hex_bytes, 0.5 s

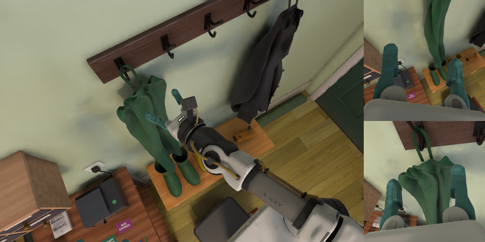R -79 497 233, -67 20 72, 73 -3 68, 72. L -193 500 -77, -12 44 89, 94 33 -4, 72. Camera 2100, -6 93 36, 100 7 0

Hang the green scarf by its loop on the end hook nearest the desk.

done
